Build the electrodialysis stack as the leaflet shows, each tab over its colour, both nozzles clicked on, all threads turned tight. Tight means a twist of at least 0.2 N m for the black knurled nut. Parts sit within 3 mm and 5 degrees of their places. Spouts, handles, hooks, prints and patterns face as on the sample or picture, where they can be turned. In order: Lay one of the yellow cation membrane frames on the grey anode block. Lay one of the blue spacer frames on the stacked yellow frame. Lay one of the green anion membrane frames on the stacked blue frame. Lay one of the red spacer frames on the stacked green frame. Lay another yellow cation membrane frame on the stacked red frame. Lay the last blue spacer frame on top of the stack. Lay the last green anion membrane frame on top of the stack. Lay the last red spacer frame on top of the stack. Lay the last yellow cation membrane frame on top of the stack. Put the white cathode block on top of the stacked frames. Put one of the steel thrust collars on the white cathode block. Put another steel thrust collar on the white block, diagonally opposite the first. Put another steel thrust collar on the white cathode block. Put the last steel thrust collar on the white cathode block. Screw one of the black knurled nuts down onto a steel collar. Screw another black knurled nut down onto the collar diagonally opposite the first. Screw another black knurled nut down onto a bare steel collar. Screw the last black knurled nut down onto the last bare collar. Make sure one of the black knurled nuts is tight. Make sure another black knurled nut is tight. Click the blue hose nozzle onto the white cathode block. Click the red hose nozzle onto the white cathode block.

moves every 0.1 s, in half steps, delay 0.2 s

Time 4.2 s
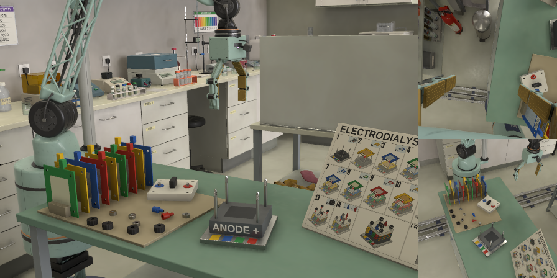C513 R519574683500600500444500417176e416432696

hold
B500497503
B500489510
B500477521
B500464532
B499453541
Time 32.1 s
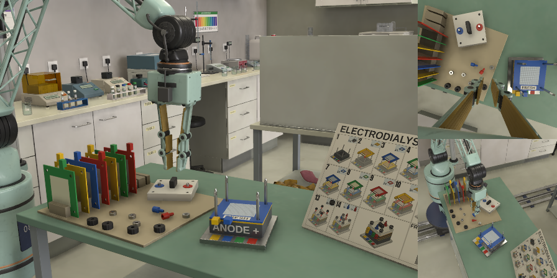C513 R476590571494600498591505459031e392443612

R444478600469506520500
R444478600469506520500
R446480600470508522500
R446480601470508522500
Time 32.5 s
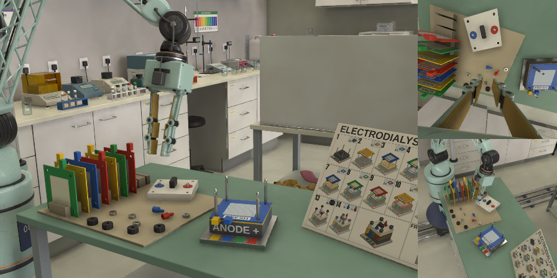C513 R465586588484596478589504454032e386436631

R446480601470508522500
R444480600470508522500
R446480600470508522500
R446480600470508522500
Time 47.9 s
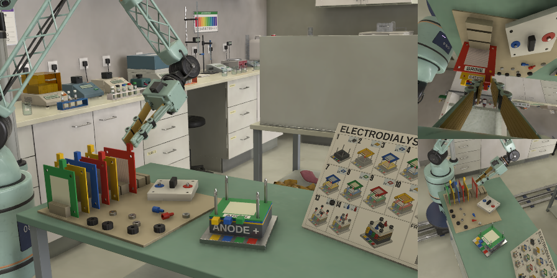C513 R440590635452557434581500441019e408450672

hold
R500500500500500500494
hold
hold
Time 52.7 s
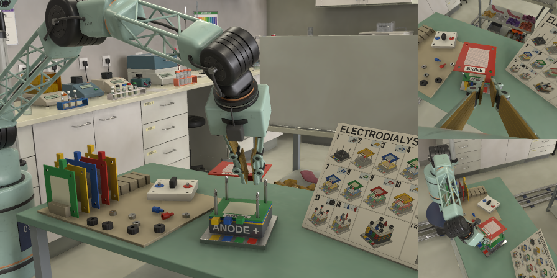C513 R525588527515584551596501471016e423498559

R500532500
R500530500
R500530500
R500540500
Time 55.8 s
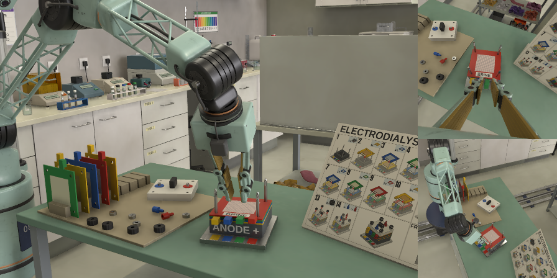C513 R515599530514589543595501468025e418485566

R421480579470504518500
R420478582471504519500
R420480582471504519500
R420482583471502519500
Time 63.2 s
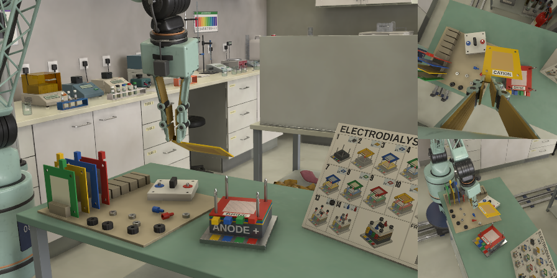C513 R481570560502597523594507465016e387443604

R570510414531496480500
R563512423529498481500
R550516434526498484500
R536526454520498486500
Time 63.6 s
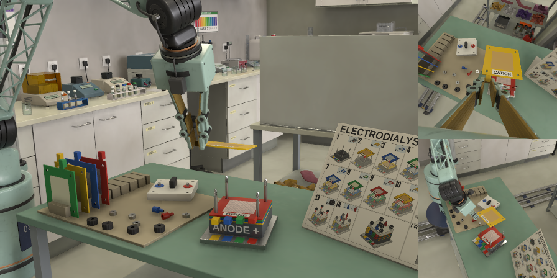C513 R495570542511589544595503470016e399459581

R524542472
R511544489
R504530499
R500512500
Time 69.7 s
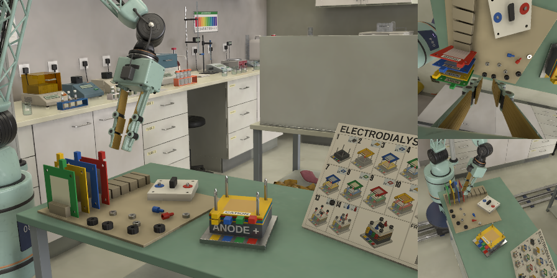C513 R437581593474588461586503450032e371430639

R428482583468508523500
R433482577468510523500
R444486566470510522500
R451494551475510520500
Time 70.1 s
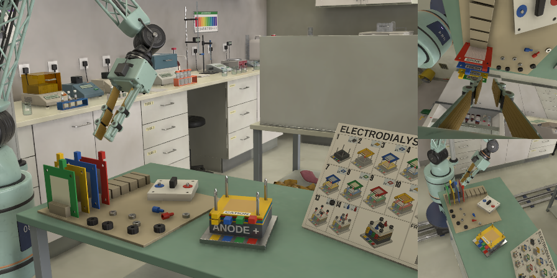C513 R422578609463573443584500446032e372430651

R457508540482508515500
R460520526491506510500
R467534508
R479536495501504504500
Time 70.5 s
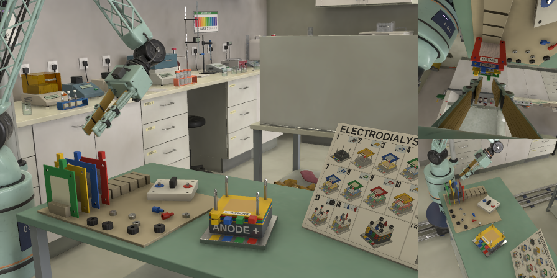C513 R412577619454558433582498443032e380433661

R489526493
R497510497
hold
hold
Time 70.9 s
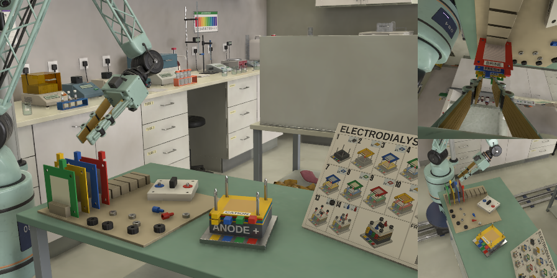C513 R408583619452557433581500442032e386436663

hold
R495512491500500500494
R487524483
R483528477
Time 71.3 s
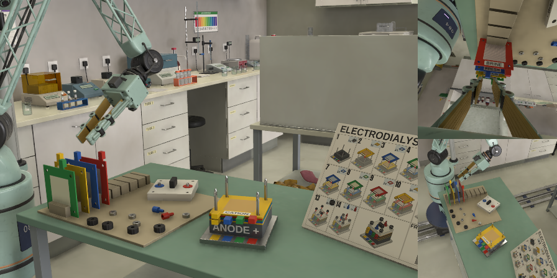C513 R408583619452557434581500441032e386436662

R481524477
R483520478
R487516482
R491508488
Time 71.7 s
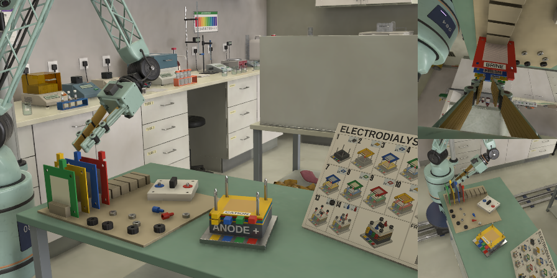C513 R405589614451557434581500441026e389437661

hold
hold
R501500502500500500487
hold
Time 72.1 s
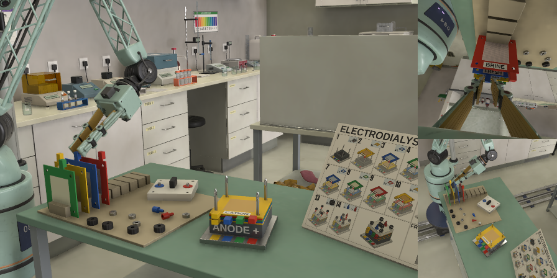C513 R403590612452557434581500441026e390437660

hold
hold
hold
R500500500502500499494
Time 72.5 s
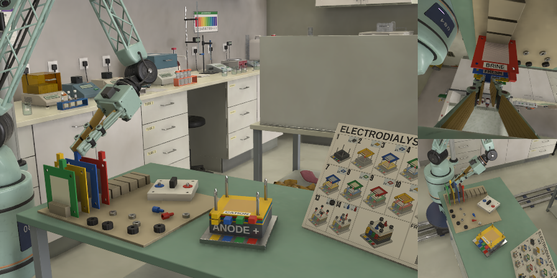C513 R404590612452557434581500441017e390438660

hold
hold
R500500500500500500500
hold
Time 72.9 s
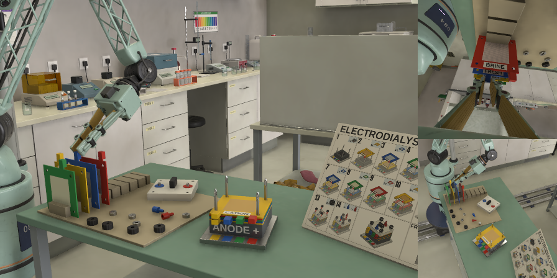C513 R403590612452557434581500441016e389437660

hold
R500474500
R500444500
R501414497502500499500
R512406491503500497500
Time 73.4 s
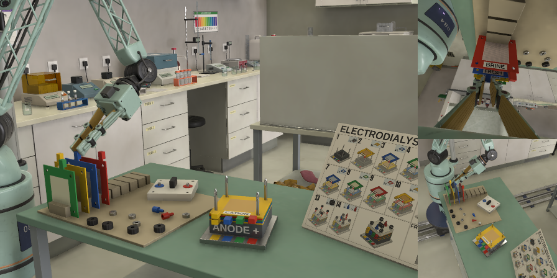C513 R404589612452557434581500441016e388437660

R536422471504500499500
R566454449504498499500
R589480435502498499500
R592490431499498498500
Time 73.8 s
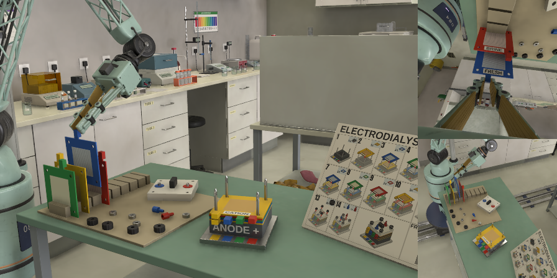C513 R406571610454562436581500441016e370429655

R592494431500494496500
R590498434502492495500
R585498436508492493500
R579500438515492488500
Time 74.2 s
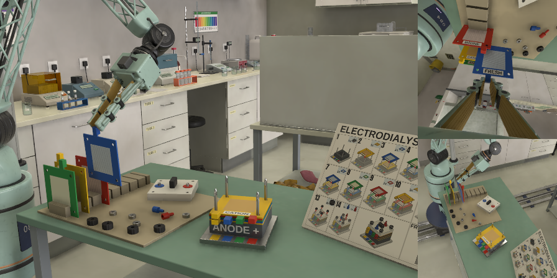C513 R424568597453564440580503440016e379432648

R572500441523490483500
R571502443530490478500
R571502443532490477500
R572502443533490479500
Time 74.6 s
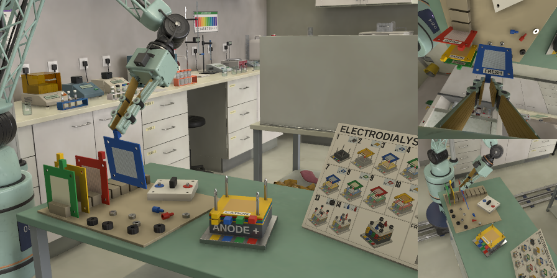C513 R441568585458573447582506443016e383434641

R572502443533490479500
R574502442532490477500
R574502440532492477500
R572502441532492477500
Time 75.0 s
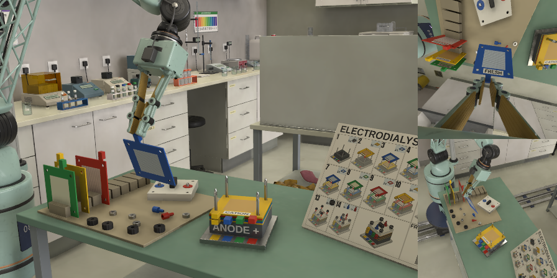C513 R455568574470589465586509449016e382434631

R574504440532492477500
R574502440532492477500
R574502440532492477500
R572502441535494478500
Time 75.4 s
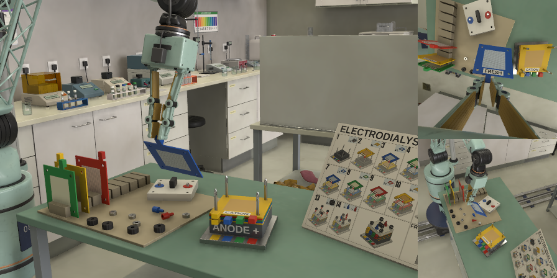C513 R470568562484598487589509456016e385438618

R572504441535494478500
R574506440535494478500
R574504442535494478500
R574504442535494478500
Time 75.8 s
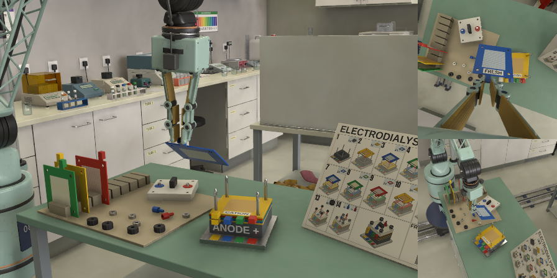C513 R485568551496599511592508462016e393447601

R572504441535494478500
R571506443535494478500
R558510455531496480500
R541520467526498484500
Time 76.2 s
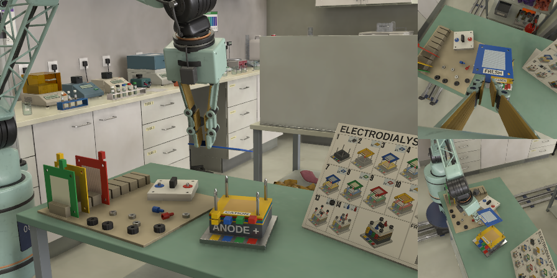C513 R500568539507594534595505468016e404463582

R525532480
R515544488
R507534497501500497500
R504518499
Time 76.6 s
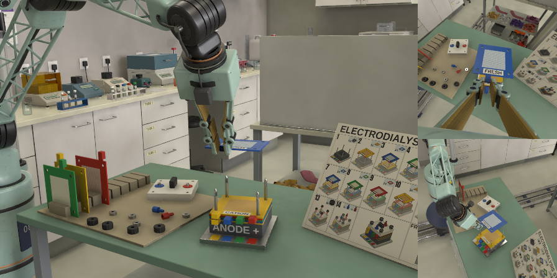C513 R509572532514585550596501472016e410478567

R499504498
hold
hold
hold
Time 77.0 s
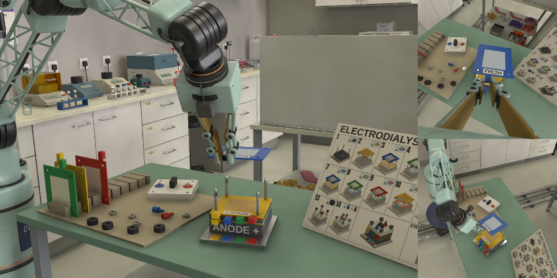C513 R510577531515585551596500472016e411480565

R500526500
R500554500502502499500
R500570500
R497564499
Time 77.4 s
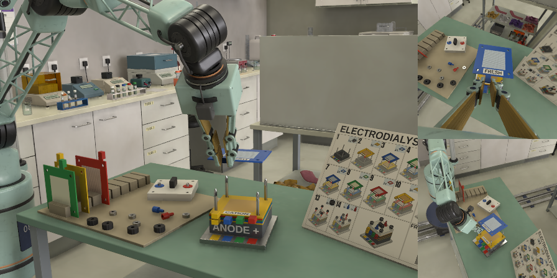C513 R510580531515585550596500472016e411480565

R498554501
R500546500
R500536500
R499532498
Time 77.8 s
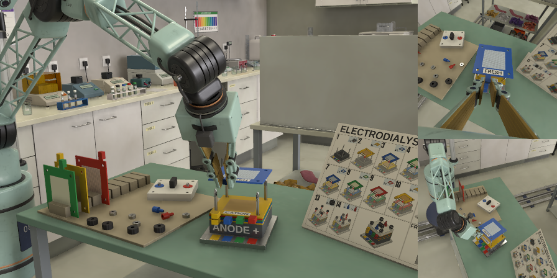C513 R510592531515584551596500471016e413483563

R500536500
R500544500
R500552500
R500552500
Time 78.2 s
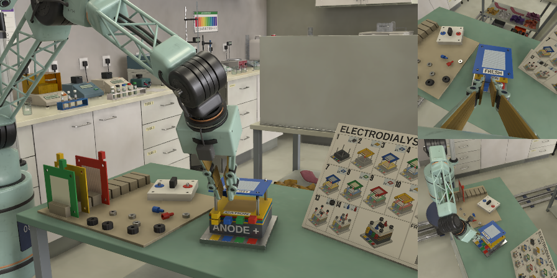C513 R510599531515585551596500471016e414485562

R500542500
R500528500
R497514499
hold
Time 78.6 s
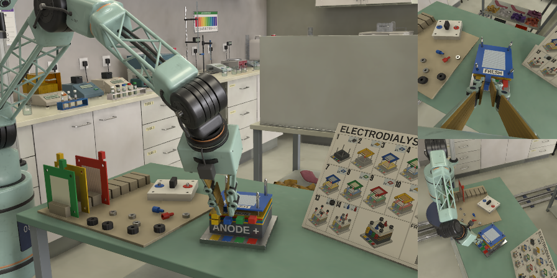C513 R510610531515585551596500471016e417489560

hold
hold
R502500499500500500510
R502500499500500500508
hold
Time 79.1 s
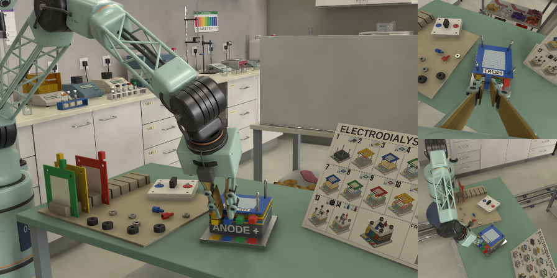C513 R509611531515585551596500471016e417490560

hold
hold
hold
hold
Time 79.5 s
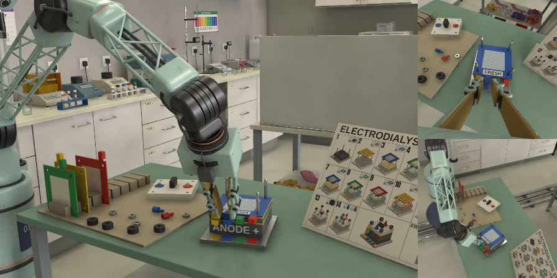C513 R510611531515585551596500471024e417490560

hold
R497474493
R490446485
R474430488494500502500
R460436500487502505500
R441452524480504510500
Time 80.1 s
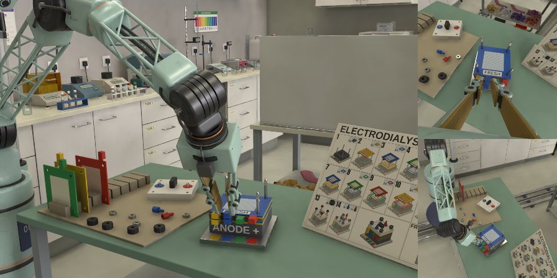C513 R509606530515585551596500471025e415488560

R427468538473504514500
R417480551468504518500
R410480557467506521500
R406476561464506522500
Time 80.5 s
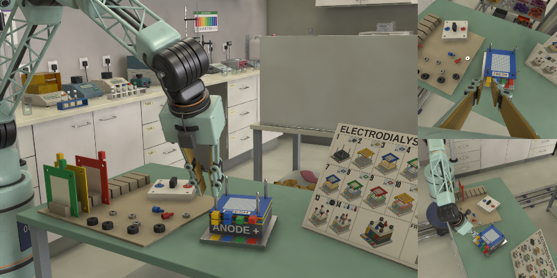C513 R500597532513590542595501468025e406471571

R407476565464506522500
R406476569462504523508
R407478571462506525500
R408478573464506524500
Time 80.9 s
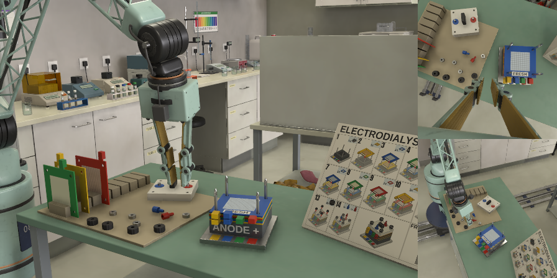C513 R479592545503599516593503462025e394451592

R410478574464506524500
R410476574464506524500
R410478574464506524500
R410478572464508524500
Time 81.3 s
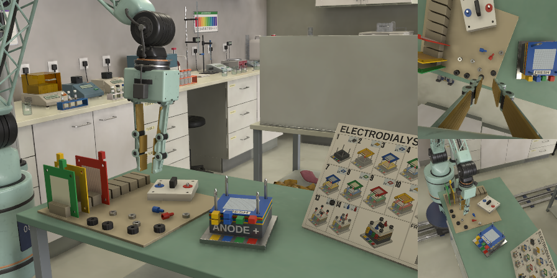C513 R460588559491599491590504457033e382438614

R410478574464508524500
R410478574466508523500
R409478575467508525500
R410478572467510525500
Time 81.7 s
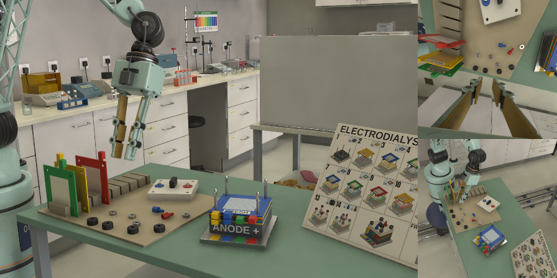C513 R441583574478591466587503451032e373431631

R410478574466510523500
R415480568466510523500
R426484560466510523500
R440494546472510521500
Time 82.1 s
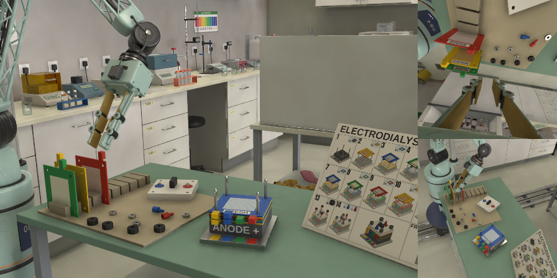C513 R422578589465576446584501446032e370429643

R447504535483510517500
R453520518492508512500
R464536501
R476536494
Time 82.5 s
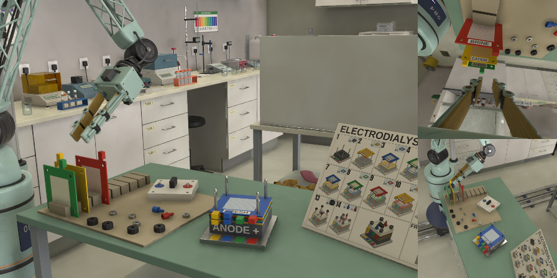C513 R409577599455559433582498443033e377431652

R487524494
hold
R500502500
hold
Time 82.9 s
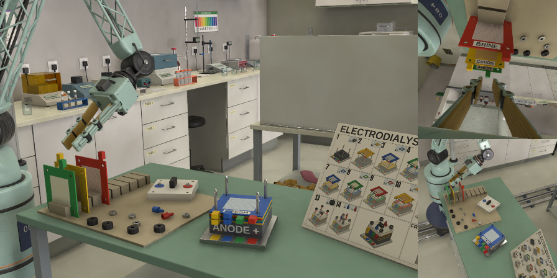C513 R403583598452557433581500441032e383434652

hold
R495512491500500500494
R489524483
R485528476
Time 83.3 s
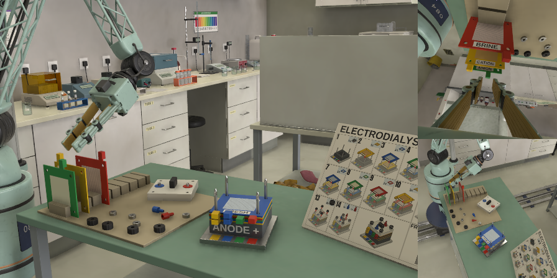C513 R403583598452557434581500441032e383434652

R481524477
R481520479
R487516482
R492508490
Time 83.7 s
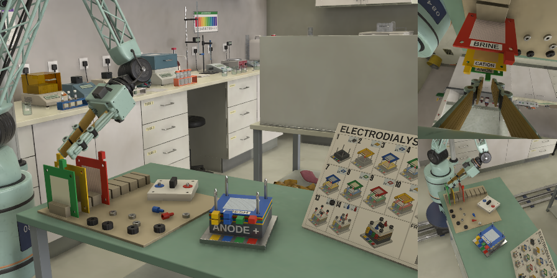C513 R400588594451557434581500441026e386435650

hold
R500500500
R500500500499498498487
hold
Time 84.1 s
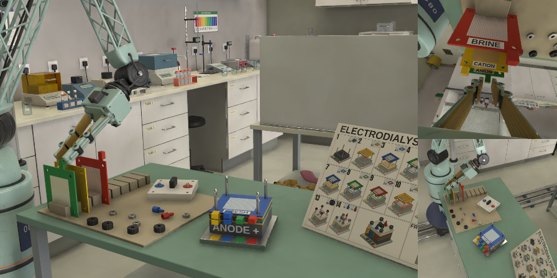C513 R398590591451557434581500441026e387436648

R500498500500500500500
R500500500
hold
R500500500500500500494
